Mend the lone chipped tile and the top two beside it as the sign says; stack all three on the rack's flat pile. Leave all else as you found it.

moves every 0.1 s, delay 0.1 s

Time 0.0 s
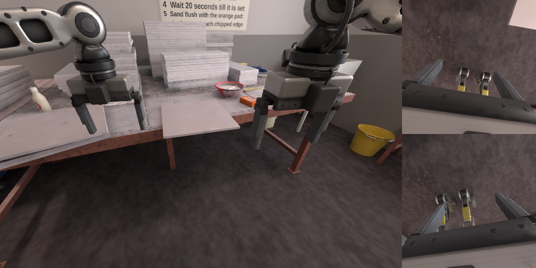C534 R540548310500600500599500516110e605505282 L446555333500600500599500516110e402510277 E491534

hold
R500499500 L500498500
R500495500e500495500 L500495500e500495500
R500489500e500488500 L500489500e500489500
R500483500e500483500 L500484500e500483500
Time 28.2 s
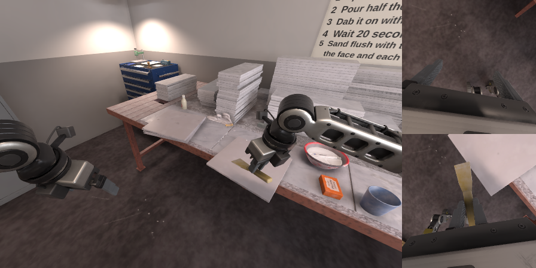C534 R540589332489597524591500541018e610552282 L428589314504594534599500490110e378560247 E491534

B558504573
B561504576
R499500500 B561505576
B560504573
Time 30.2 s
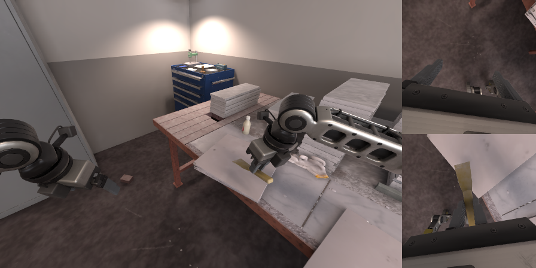C535 R541589332490597524592500540018e607552285 L429589314504594534599500490110e378560241 E491534

B558497437
B550497445
B541498454
L500499498 B530499466
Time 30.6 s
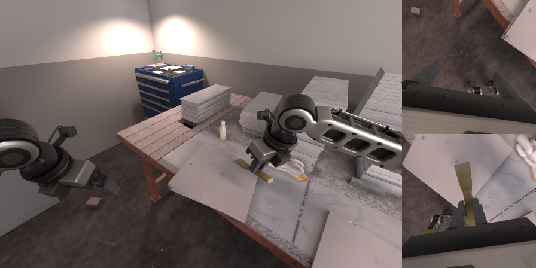C535 R541589332490597524592500540018e608552285 L429589314504594534599500490110e378560243 E491534

B518500480
R499499499 L499499498
R499499499 L499499498
hold
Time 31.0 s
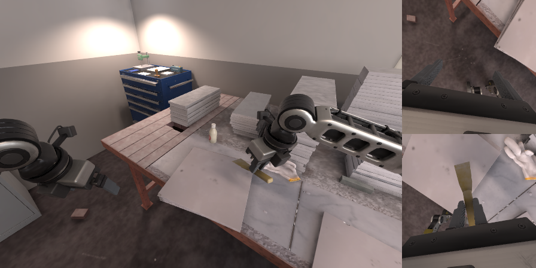C535 R540589332490597524592500540018e608552286 L429589314504594534599500490110e378560248 E491534

R500500500500499500500
hold
R500500500
hold
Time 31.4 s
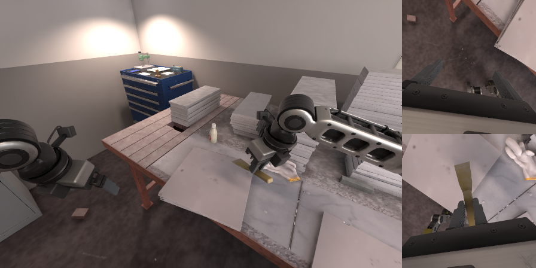C535 R540589332489597524591500541018e608552286 L429589314504594534599500490110e378560247 E491534

hold
L514510520501505500480
L528520540502511499460
L535525548502513499500
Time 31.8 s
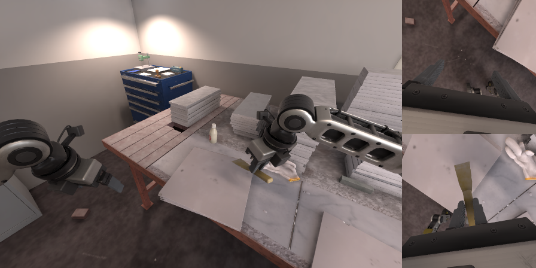C534 R540589332490597524591500541018e608552287 L433592320506594535599500485089e380562250 E491534

L535525548502513500476
L535524548503513500500
L535525548503513499479
L534525548503513499500
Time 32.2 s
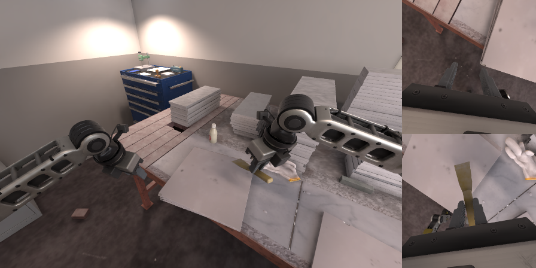C534 R540589332490597524591500541018e608552286 L448602340513593535594499466035e393569266 E491534

L534524547503514499481
L534524547503513499500
L533525546503512499491
L525528535502510500500
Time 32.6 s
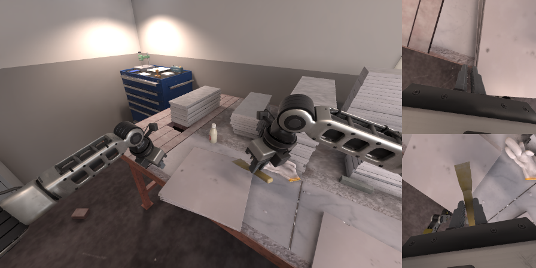C534 R540589332490597524591500541018e608552286 L462613360522591535586499449000e410571278 E491534

L516530521502506500500
L507526509
L504520502501501500500
L508512497
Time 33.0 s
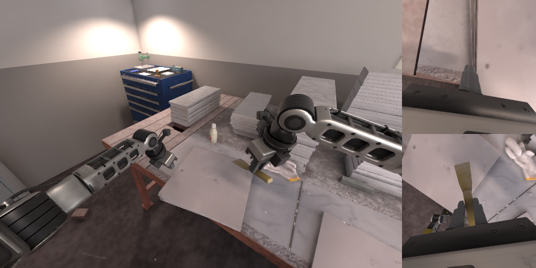C534 R540589332489597524591500541018e608552286 L468624368524591535582500442000e423572284 E491534

L515505494
L522500493
L531500491
L540501488
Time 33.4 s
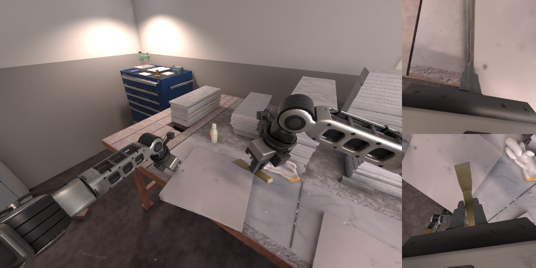C534 R540589332490597524591500541018e609552286 L472626366522591536582502443000e426573284 E491534

L545502487e516502503
L541503488
L538501488
L527489492
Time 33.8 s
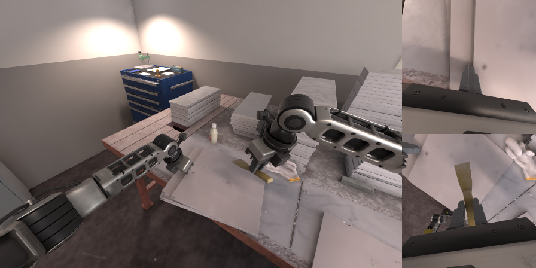C534 R540589332490597524591500541018e609552287 L485625363522591536582503443000e430573285 E491534

L511477497
L501478501
hold
L498499500
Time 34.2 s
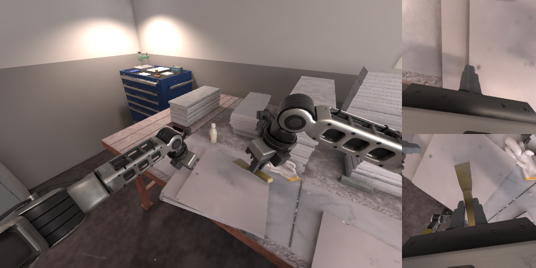C534 R540589332489597524591500541018e608552287 L488619362524591535581501442000e431572286 E491534

R500500500
R500500500 L500498499
L494488494500498500500
R496501499500501500500 L485477487499495500500
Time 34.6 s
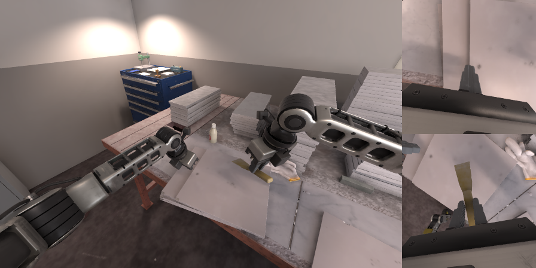C534 R540589332489597524591500541018e608552286 L488618362524591535581500442000e431572286 E491534

R476505496497507500500 L469476479499491500500
R454510493495514500500 L456482473498489500500
R443513492494517500500 L448486470498488500500
R442513491494518500500 L448486469498488500500e454498475
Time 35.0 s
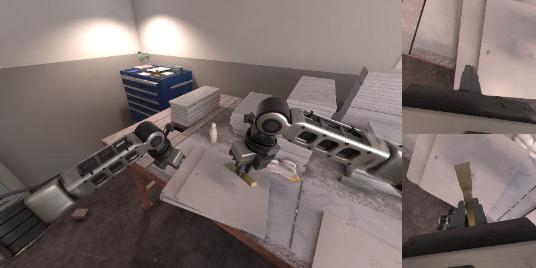C535 R527592330492598520596502528018e600556294 L473608352519591536589500454000e417572281 E491534

R442513491493518500500e444509527 L449485468498488501500
R442513491493518500500e445498524 L449485469498488501500
R442513491494518500500 L449486469497487500500
R442513491494517501500 L449486468497487500500
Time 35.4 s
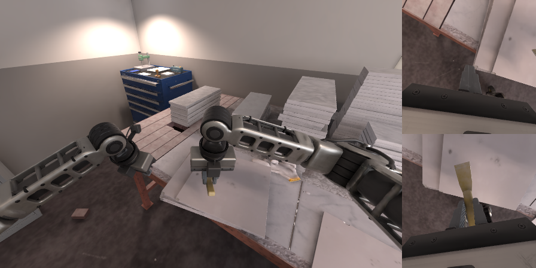C534 R502598326498599511600502501018e576559306 L451602339512592537595499470000e398571270 E491534

R442513490494517501500 L449485468498488501500
R442512491494518501500 L448485469498488501500
R442512491494518501500 L448485469498487500500
R445514491494517501500 L449485469498487500500
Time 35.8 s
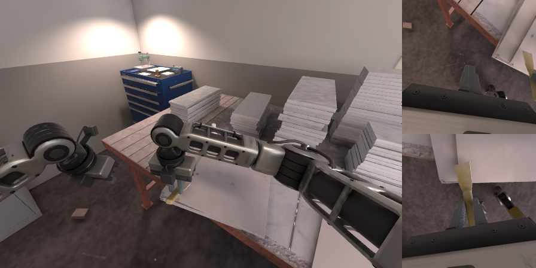C534 R477603322499600502597501475018e550562309 L429595325505593537599500488000e384566255 E491534

R460519494496512500500 L449485469498488500500
R478523497498506500500e479504493 L453486471498489501500
R491521499499502501500 L471491482498493501500
R497515501 L491496494
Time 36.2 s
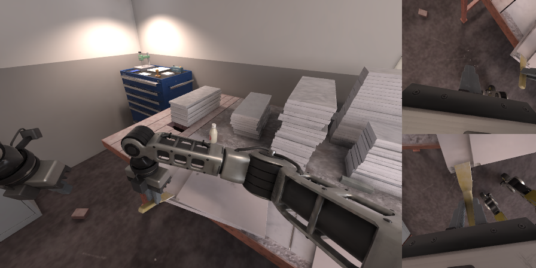C534 R463611320500600497592499460018e533564305 L409589313498594535600500506000e373556236 E491534

R494509503 L499500500
R489504505 L500501501500500500500
R486501505
R487501504
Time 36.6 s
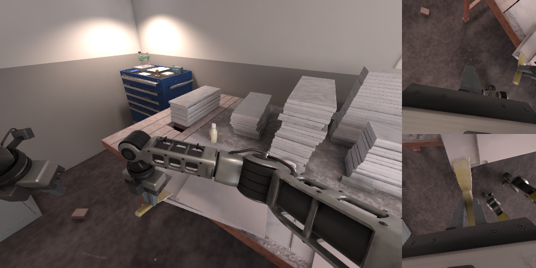C534 R459614321499600497592499460018e529564304 L408589312498594534600500506000e372554234 E491534

R497501500500500501500
R508500495
R514500493
R512500493
